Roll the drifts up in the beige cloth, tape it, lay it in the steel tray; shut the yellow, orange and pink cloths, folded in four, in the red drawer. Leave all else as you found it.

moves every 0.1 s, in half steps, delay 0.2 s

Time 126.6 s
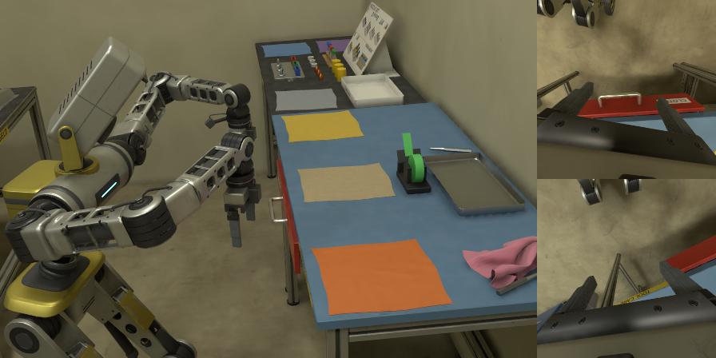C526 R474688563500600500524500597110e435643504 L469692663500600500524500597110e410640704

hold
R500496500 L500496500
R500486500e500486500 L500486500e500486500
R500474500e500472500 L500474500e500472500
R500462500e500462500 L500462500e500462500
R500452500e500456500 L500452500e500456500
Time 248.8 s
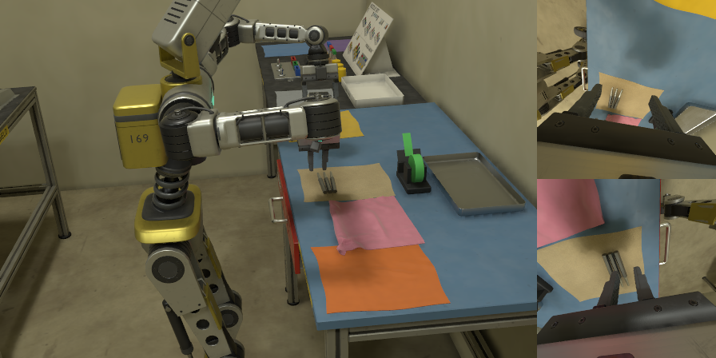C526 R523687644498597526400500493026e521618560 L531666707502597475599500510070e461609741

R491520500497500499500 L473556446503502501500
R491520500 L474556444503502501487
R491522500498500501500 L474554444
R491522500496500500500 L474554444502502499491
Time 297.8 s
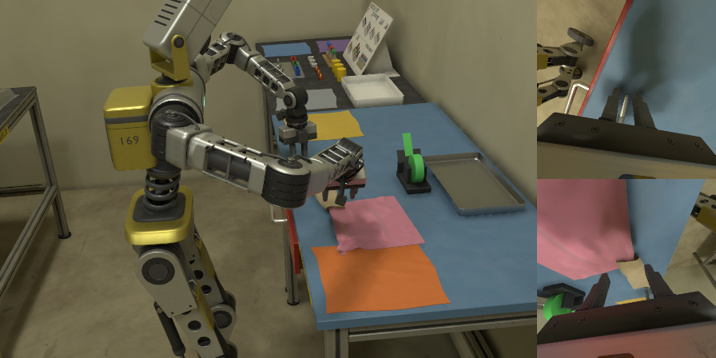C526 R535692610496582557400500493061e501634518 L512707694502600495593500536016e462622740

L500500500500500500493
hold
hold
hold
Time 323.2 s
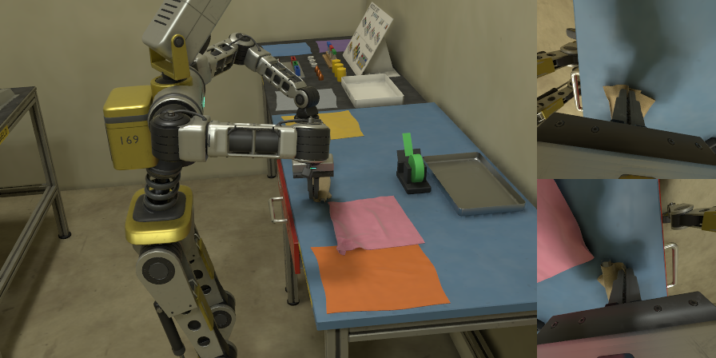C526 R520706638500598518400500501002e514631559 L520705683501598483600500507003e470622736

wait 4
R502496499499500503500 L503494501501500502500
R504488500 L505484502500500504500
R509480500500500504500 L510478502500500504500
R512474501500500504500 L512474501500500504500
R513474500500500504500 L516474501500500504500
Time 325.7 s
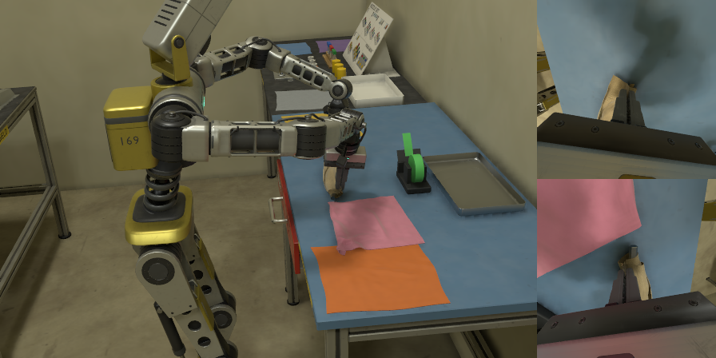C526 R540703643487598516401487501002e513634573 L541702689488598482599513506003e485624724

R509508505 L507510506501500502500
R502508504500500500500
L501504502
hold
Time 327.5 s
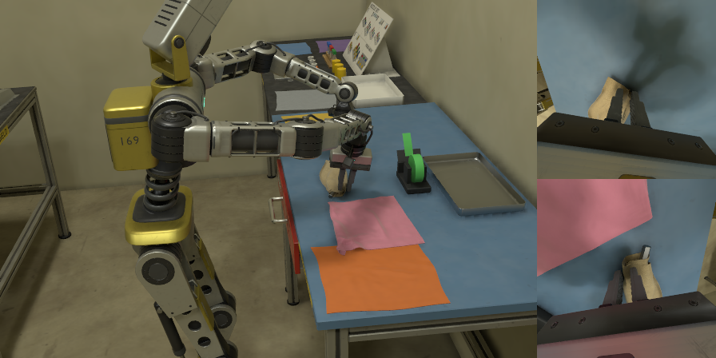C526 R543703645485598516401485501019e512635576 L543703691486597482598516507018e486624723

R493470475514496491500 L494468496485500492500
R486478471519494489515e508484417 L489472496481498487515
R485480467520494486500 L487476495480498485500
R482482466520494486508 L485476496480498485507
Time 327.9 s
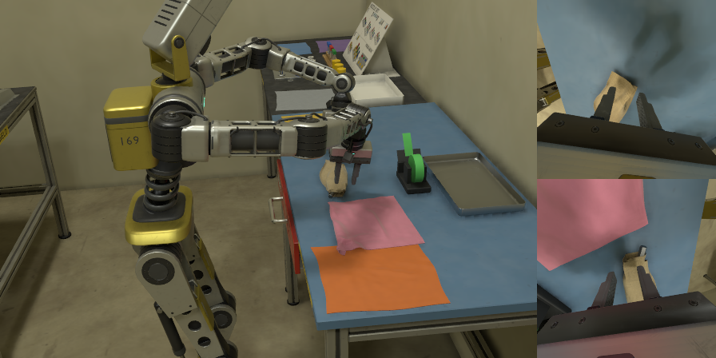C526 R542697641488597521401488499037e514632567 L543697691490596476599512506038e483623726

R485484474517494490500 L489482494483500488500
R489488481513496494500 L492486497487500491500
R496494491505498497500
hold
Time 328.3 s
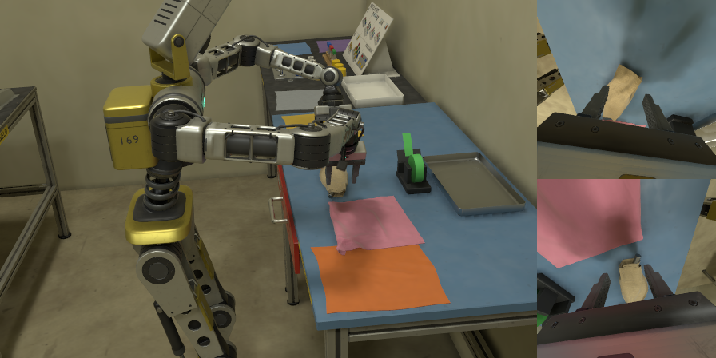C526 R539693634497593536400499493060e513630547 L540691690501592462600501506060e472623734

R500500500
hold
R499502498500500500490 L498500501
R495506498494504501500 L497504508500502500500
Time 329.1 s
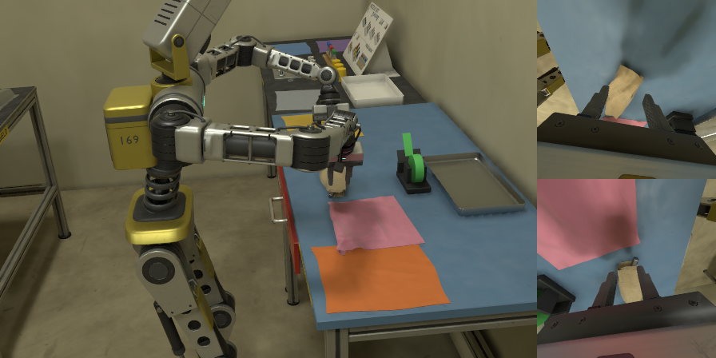C526 R537694633498595532400499497034e514629549 L538692692502592460600500504056e471624735

R482522491477516502484 L489514534503510501500
R482522491477514502500e504488536 L488514532504510498500
R484522490478514501500 L489514529502510499500
R489526496487508500500 L493514519
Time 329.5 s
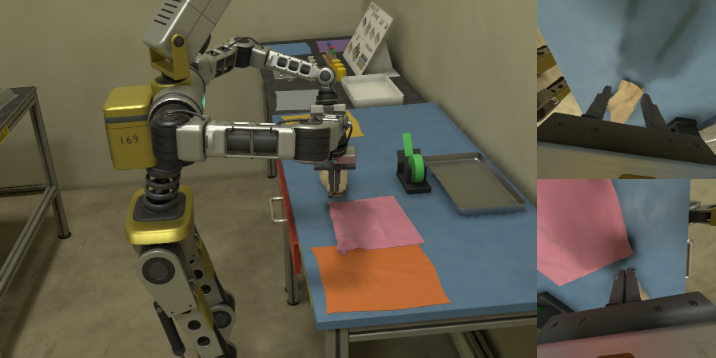C526 R533699631501599515400499509000e515627556 L536695699499592462600500497053e469625736

R496530500 L498514505501502502497
R501524502 L500512500
R501516502500500500500 L500508500502500499500
L500504500
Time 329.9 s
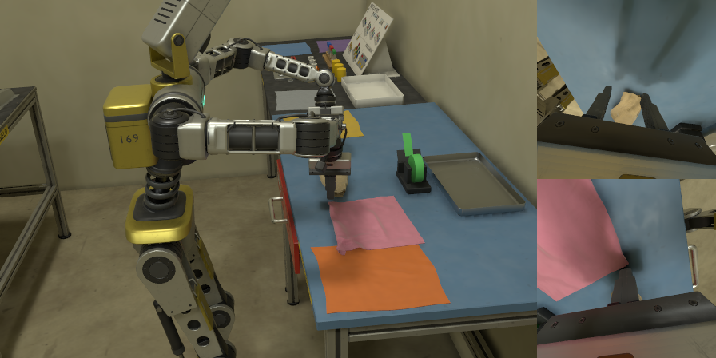C526 R531704630501600507401500514000e515629559 L535698702497593462600500493050e469626736

R500502500
hold
hold
R500500504
R502500508
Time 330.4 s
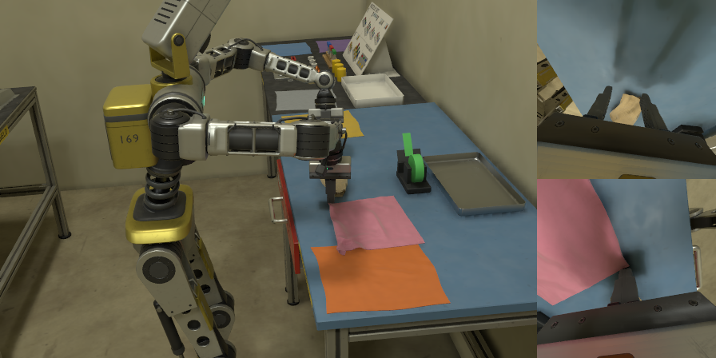C526 R532706630501600507401500514000e515629560 L535699702498593463600500493050e469626736

R502500514
R501500517
R501500517
R503500516
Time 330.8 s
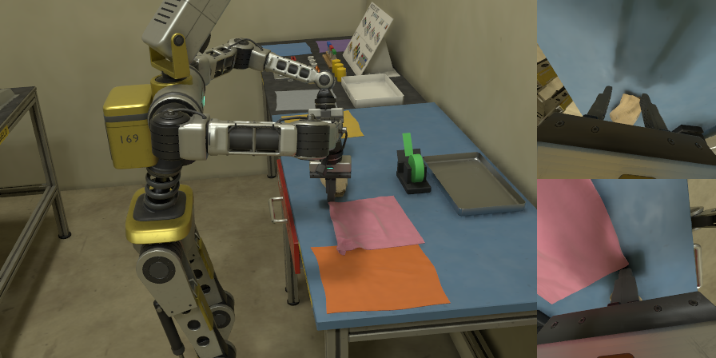C526 R532706632501600507401500514000e514630562 L535699702498593463600500493050e469626736

R503500516
R501500517
R502500514
R502500510
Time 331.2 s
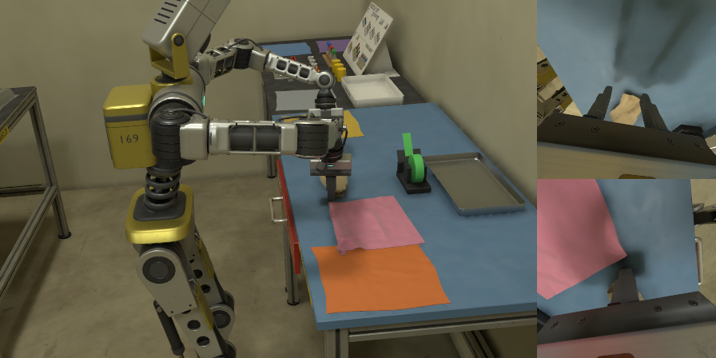C526 R532706636501600507401500514000e514630566 L535699702498593463600500493050e469626736

hold
hold
hold
R500494496500500500510
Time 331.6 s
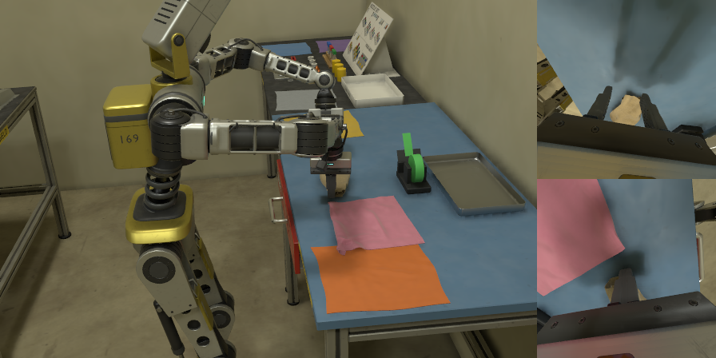C526 R533706637501600507401500514000e514631567 L535699702498593463600500493050e469626736

R500488491502500499517
R503482492506498499500
R504478498509496500515
R507474506513496499500
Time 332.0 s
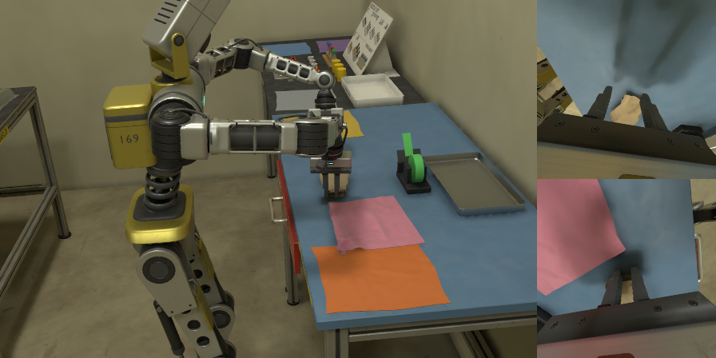C526 R533704636501600508401500513017e514630564 L535699702498593463600500493050e469626736

R509474509514494498508
R509478509514494498500
R505486506511496499500
R502492504
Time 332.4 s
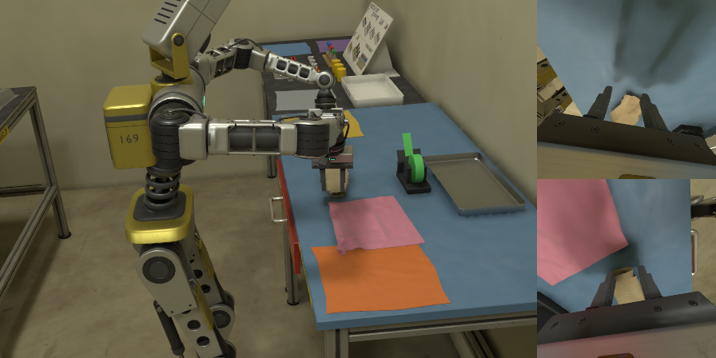C526 R534700637502599516401500510040e515629561 L535699702498593463600500493050e469626736

hold
R500500500
hold
hold
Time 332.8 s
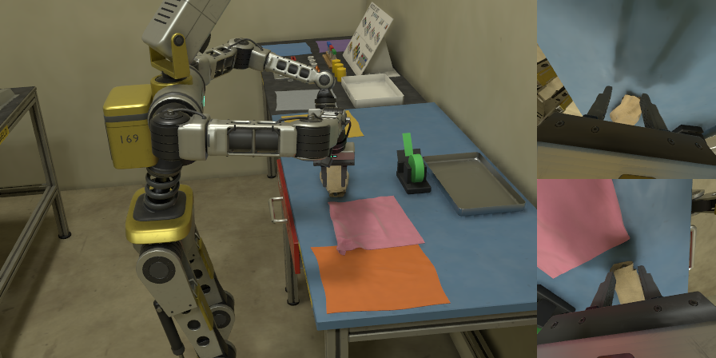C526 R535697638502598521400500508040e515629559 L535699702498593463600500493050e469626736

R497500499 L498500501 B501500500
R494500501 L494500501 B502500500
R491500500 L491500500 B504500500
R487500500 L488500499 B506500500
R484500499e500494496 L484500499 B508500500
R481502498e500494496 L481500498 B510500500
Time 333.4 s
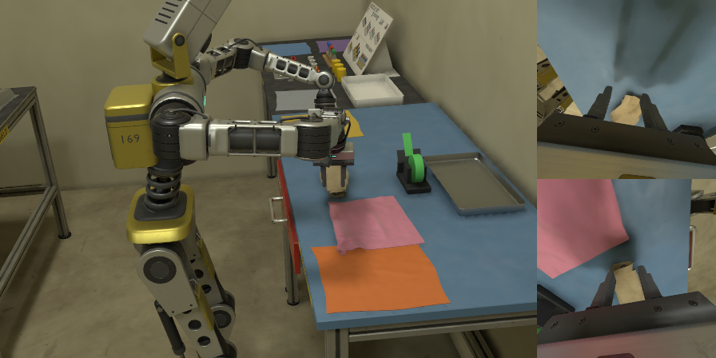C526 R534697638502598521400500508040e516628558 L534699702498593463600500493050e469626737

R479500499e500496496 L477500498 B511500500
R475500498e500498496 L475502498 B512500500
R472500497e500496496 L473500499 B514500500
R471500498e500496496 L471500498 B515500500
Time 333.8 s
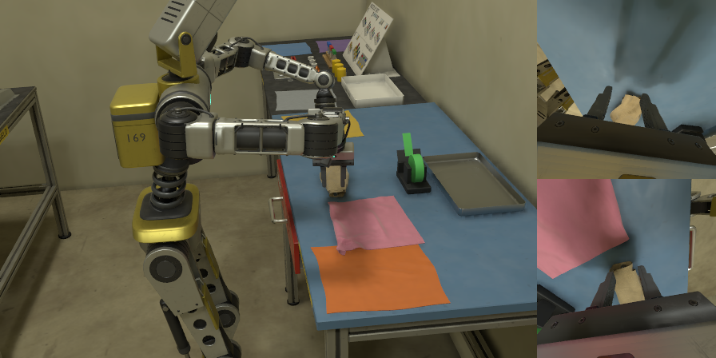C526 R534698638502598520400500509040e521627558 L534699702498593463600500493050e469625740

R471500498e500496496 L470500497 B515500501
R468500497e500496496 L468500497 B516500501
R466500498 L466500498 B516500500
R466500498 L466502498 B516500500
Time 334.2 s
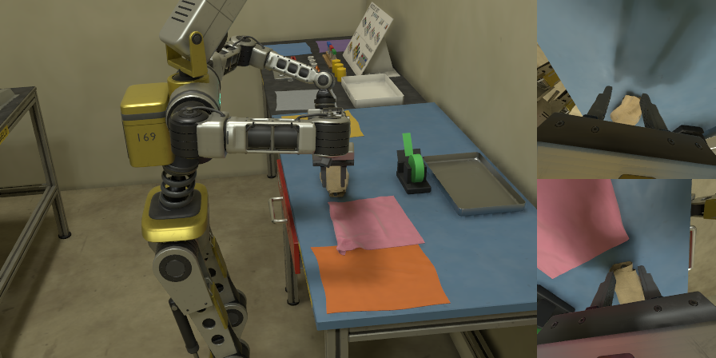C526 R534698638502598521400500508040e527626557 L534699702498593463600500493050e470625742

R466500498 L465500496 B516500500
R468500497 L466500498 B517500500
R468500497 L468500497 B516500500
R470500497 L470500497 B515500500
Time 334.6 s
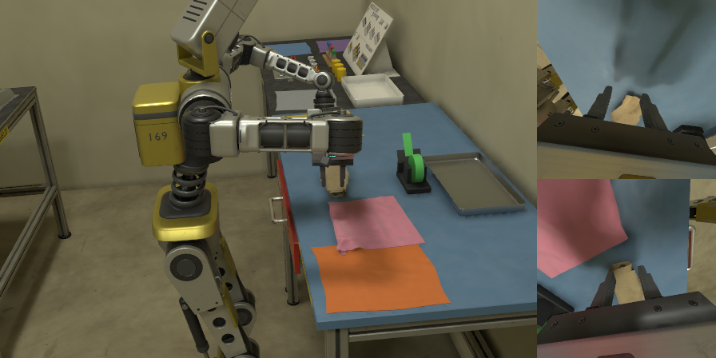C526 R534698638502598521400500508040e534626557 L534699702498593463600500493050e470625745

R470500497 L471500498 B514500500
R472500497 L473500499 B514500500
R475500498 L475500498 B513500501
R478500499 L477500498 B511500501
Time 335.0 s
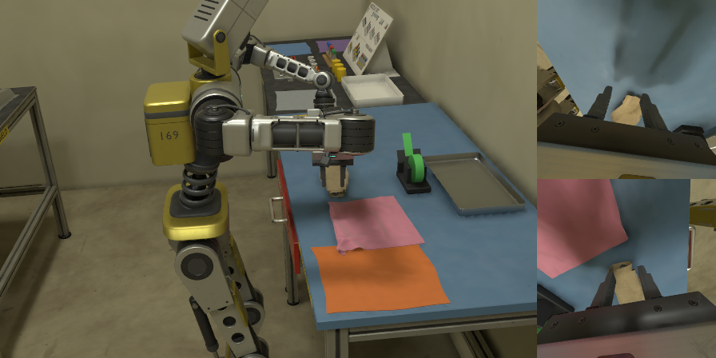C526 R534697638502598521400500508040e541626557 L534699702498593463600500493050e471625747

R479500499 L479500499 B509500500
R482500500 L484500499 B508500500
R487502500 L488500499 B507500500
R491502500 L491500500 B505500500
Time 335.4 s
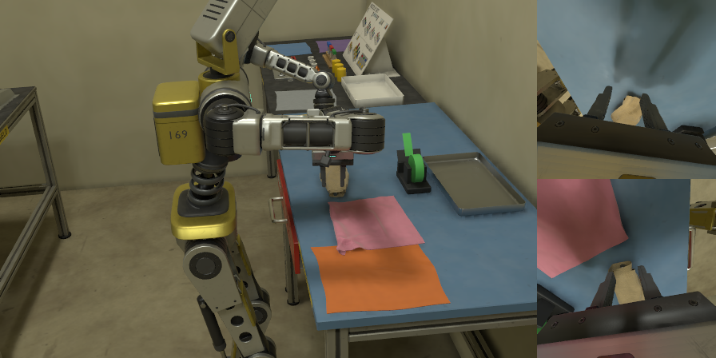C526 R534697638502598521400500508040e545626558 L534699702498593463600500493050e471625748

R496500500
R497498499
hold
hold
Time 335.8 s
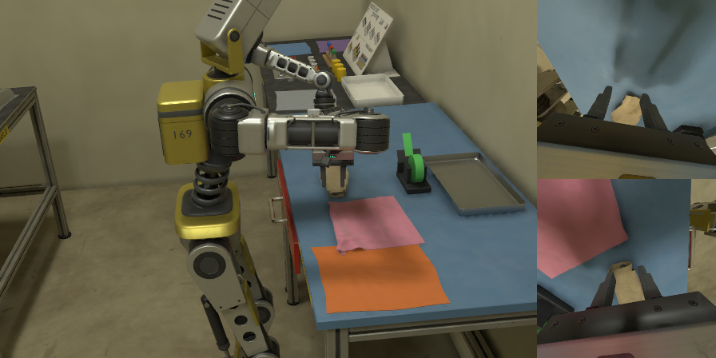C526 R534698638502598520400500508040e546626558 L534699702498593463600500493050e471625748

L501500497500500500497
R500502504498500501500 L502500490504500500500
R500504509497502499500 L502502481511500499496
R500506513496504500500 L506502471517498499500
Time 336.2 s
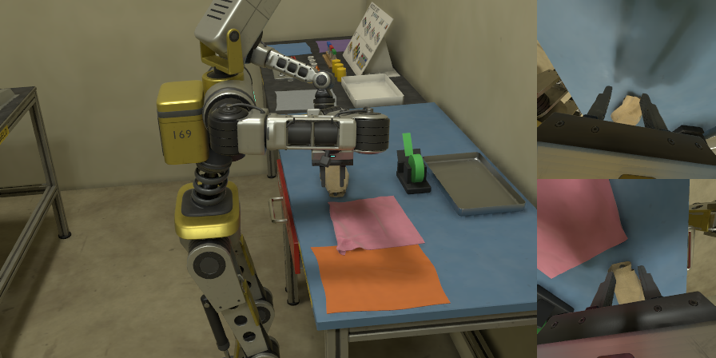C526 R534698638502598520400500508040e546626559 L534699702498593463600500493047e472625748

R500508515494504501500 L507500464519498498496
R501508517494502501500 L506500462521500497500
R499508516496502500500 L505502463520498500500
R500508513496502502500 L505502469515498500500
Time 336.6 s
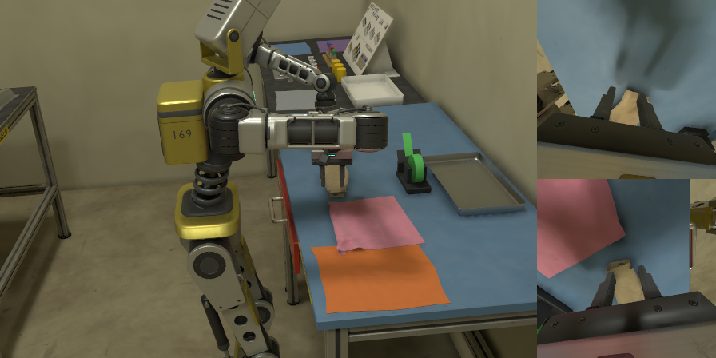C526 R534699641502599517401500511040e546627564 L535699695499597475600500494038e479625747

R502506508496502502500 L505500478513500499500
R500502504 L501500488
L501500497502500499497
hold
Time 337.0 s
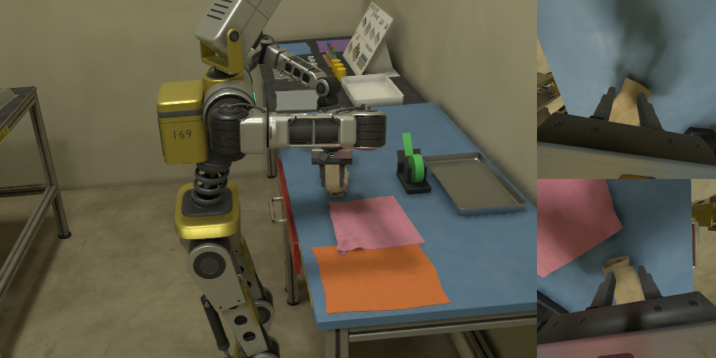C526 R534700644501599514401500512040e546628568 L536699689500599486600500495038e486625745

L500500500
hold
hold
R501504502 L500504500
R501508502 L499510498
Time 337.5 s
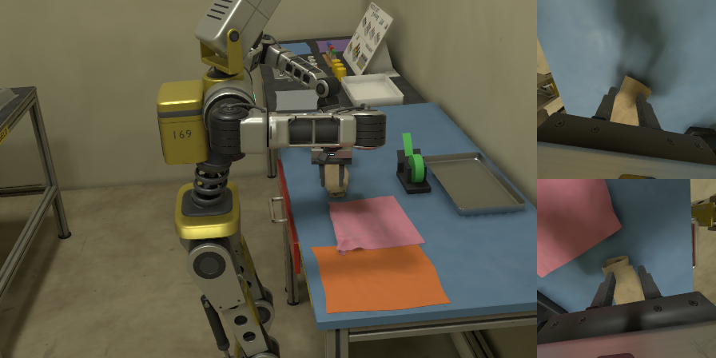C526 R534700644501599514401500512040e546628567 L536699689500599486600499495035e486625745

R500510500 L499514498
R500512500 L501516497
R500514500 L501516497
R498512501 L499516498501500502500
